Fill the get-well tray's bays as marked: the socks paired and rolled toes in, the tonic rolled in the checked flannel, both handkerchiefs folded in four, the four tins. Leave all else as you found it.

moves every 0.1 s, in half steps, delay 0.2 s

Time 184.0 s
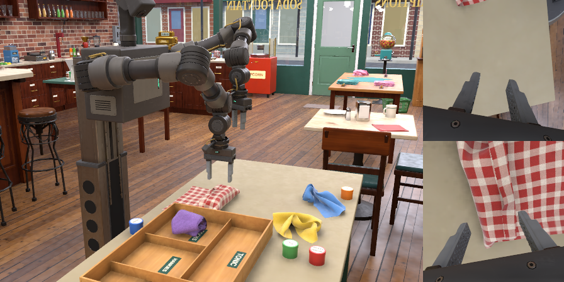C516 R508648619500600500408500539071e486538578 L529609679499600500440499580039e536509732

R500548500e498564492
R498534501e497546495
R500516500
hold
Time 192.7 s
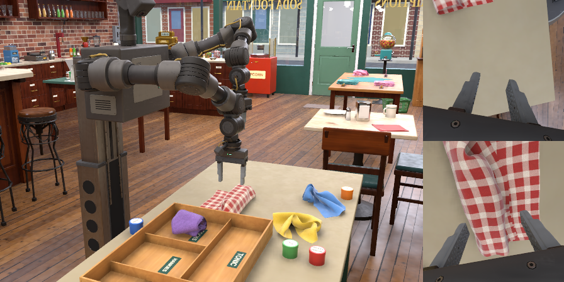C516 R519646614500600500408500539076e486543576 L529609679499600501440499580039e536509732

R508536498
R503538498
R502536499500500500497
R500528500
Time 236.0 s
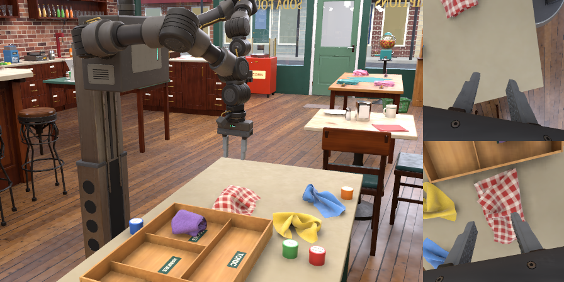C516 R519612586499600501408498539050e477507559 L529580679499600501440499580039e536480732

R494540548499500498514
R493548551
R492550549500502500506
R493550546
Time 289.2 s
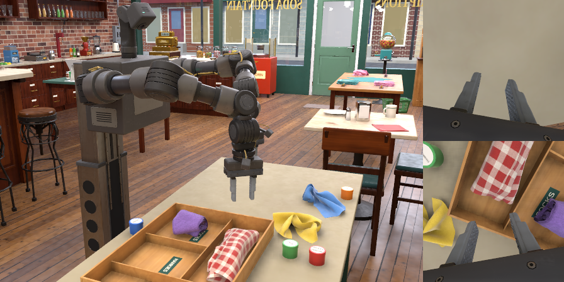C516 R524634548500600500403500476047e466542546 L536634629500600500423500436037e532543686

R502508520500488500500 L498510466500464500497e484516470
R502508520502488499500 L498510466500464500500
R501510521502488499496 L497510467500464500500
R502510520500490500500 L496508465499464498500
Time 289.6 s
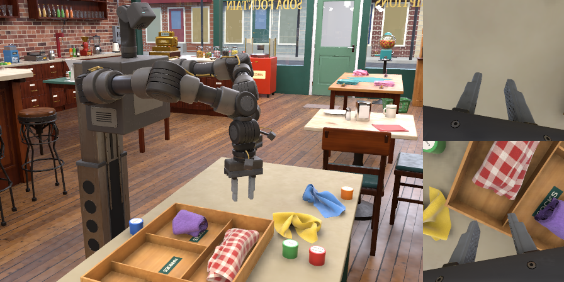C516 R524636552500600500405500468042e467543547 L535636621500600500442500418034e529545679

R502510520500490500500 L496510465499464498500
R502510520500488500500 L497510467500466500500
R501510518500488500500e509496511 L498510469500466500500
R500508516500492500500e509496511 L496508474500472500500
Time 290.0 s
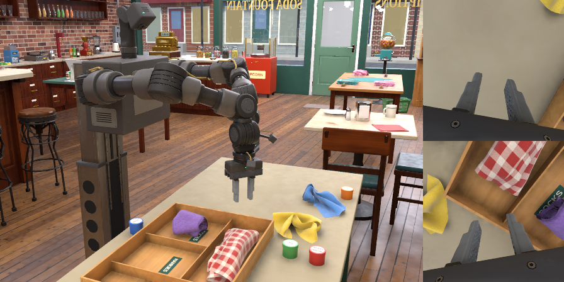C516 R525638556500600500408500460038e469544548 L535638614500600500465500406034e525549672

R500504512500494500497 L498504480499480498500
hold
L499500498500498500500
L500500500
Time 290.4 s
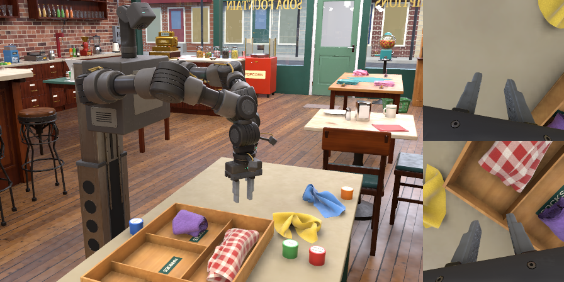C516 R525639559500600500411500455035e470543550 L534639609500600500482500402034e520553666

hold
hold
hold
hold
B504500500
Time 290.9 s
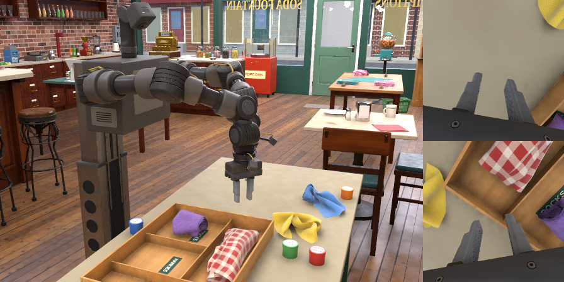C516 R525639559500600500411500455035e470543550 L534640609500600500482500402034e520553666

B515500500
B530500500
B543500500
B550500500
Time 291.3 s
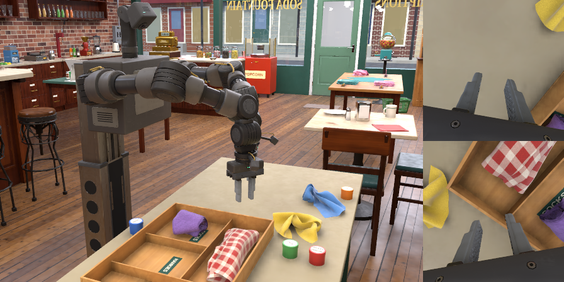C516 R528638558500600500411500455035e472543549 L537639608501600500482500402034e522553665

B552500500
B547500500
B538500500
B523500500
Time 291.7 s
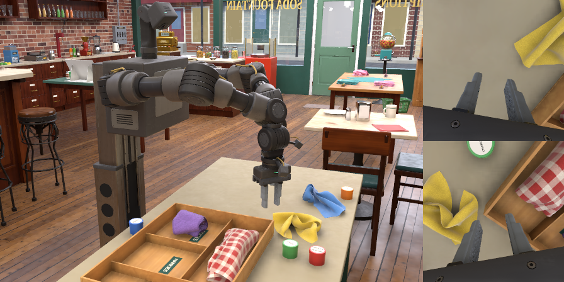C516 R551640548500600501411500455035e495543539 L560640598500600500482500402034e545553655

hold
R495496503
hold
hold
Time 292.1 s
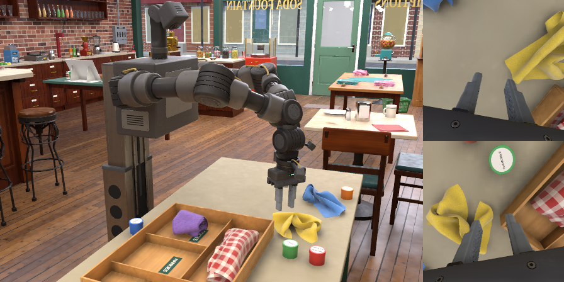C516 R556640545500600501411500455035e500543536 L565640596500600500482500402034e550553653

hold
hold
hold
hold
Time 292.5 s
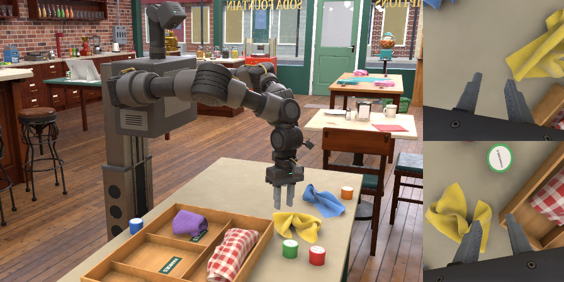C516 R556640545500600500411500455035e500543536 L565640596500600500482500402034e550553653

R499500503500492500500 L498498501500498500500
R505504504500482500500 L500500500
R509508507500474500500 L500502500500496500500
R508510509500468500497 L500500500500492500500
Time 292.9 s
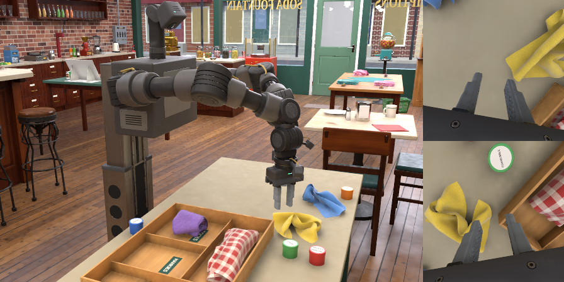C516 R555640546500600500413500451035e500543537 L564639596500600500483500401034e550553652

R506510510500464500500 L501500502500490500500e497492499
R507510512500462500500 L500500500500490500500e502490499
R508512509500464500500 L500500500500490500500
R510514508499464498500e506514506 L500500500500490500500
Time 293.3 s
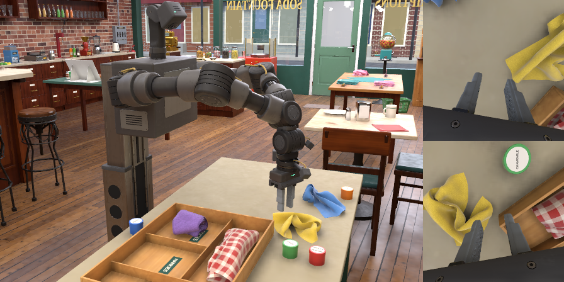C516 R557642548500600500426500433032e502544539 L564640596500600500488500401034e550552652

R510516508499464498500e508518505 L500500500500488500500
R508518509500464500500e510520508 L500502500500486500497
R509520511500464500497 L500502500500484500500
R508526509500464500500 L501504502500482500500
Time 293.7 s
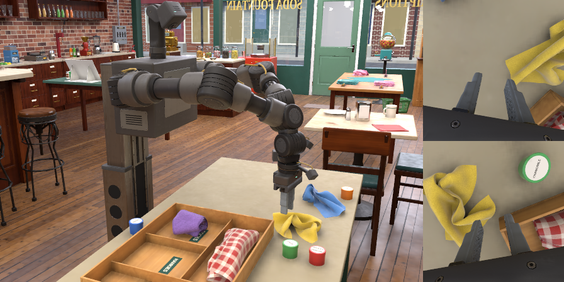C516 R559645549500600500446500416032e504546541 L564640596500600500496500400034e550552652

R508528509500464500500e509524511 L503502501500476500500
R509534511500464500500e510530513 L503504501500472500500e502502499
R508538509500468500500e512532512 L501504502500468500500
R507540508499474498500e509532511 L503502501499466498500e499494503
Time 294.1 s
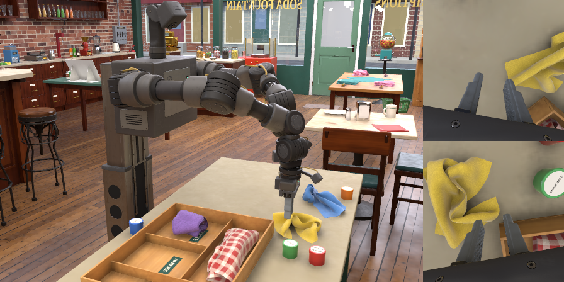C516 R561650551500600500470500405029e507550544 L565641596500600500511500401031e550553652

R503544505500484500500 L501506502500464500500
R502544503500492500500 L503506501500464500497
R501544502 L501512502500464500500
R500542500e499542505 L503514501500466500500
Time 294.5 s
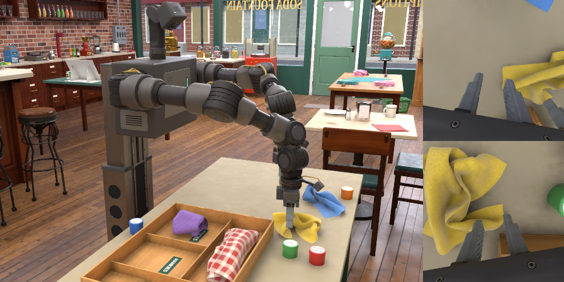C516 R562660553499600500486500401029e509559548 L565642596500600500538500408031e550554652

R500532500e498538504 L503512501500472500500
R499524498 L501508502500480500500
R500510500 L501504502500490500500
R498504501500500500497 L501500502
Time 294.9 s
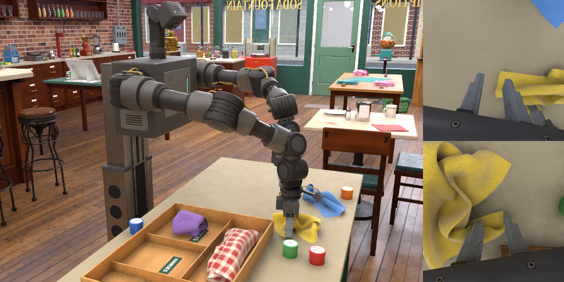C516 R562667553500600500486500401029e509566549 L566644596500600500556500417028e550556652

R500498500499500498496
R500500500500500500508
R500500500500500500503
hold
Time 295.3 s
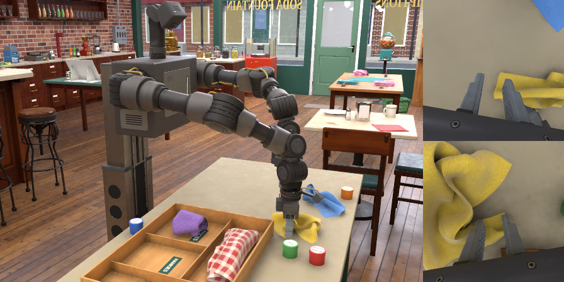C516 R562667553500600500486500401025e509566549 L566644597500600500557500418028e550557652

hold
hold
hold
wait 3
R500502500
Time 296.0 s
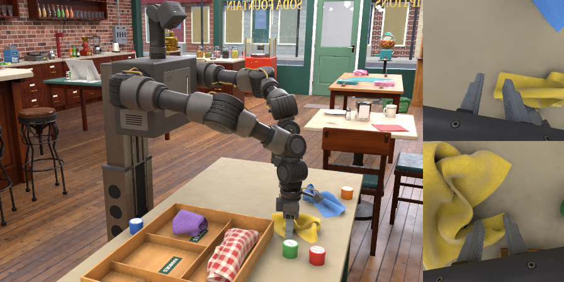C516 R562668553500600500486500401028e509566549 L566644597500600500557500418028e550557652

hold
R498504501
hold
R500504500
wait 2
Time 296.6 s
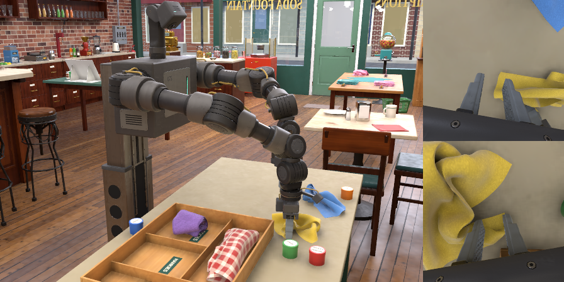C516 R562668553500600500486500401028e509566549 L566644597500600500557500418028e550557652

R500504500500500500490
R500504496500500500490
R499502494500500500490
R498504492500500500494
R498504492500500500491
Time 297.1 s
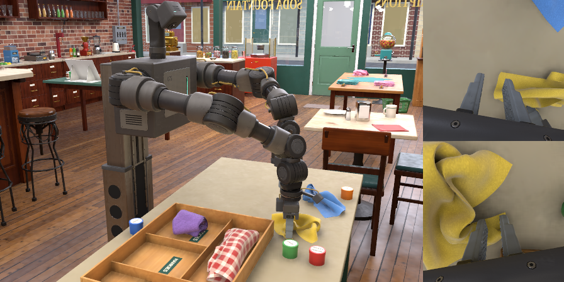C516 R562668552500600500486500401018e509566549 L566644597500600500557500418028e550557652

R499504491
R499502491500500500495
R499504491498500501495
hold
